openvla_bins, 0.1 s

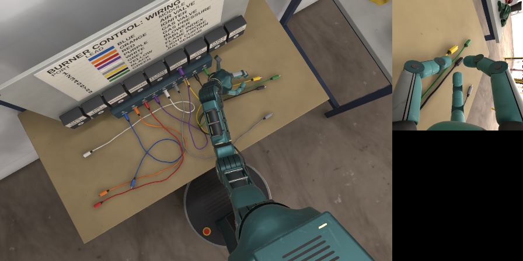R 187 -211 1239, 78 -22 58, 59 57 -58, 25, tips 0 -21 152, 17 10 152, -19 11 152. Base. Camera 1281, 0 -13 -99

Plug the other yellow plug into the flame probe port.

131 127 134 131 123 137 44 128 128 128 128 128 128 128 128 128 128 128 128
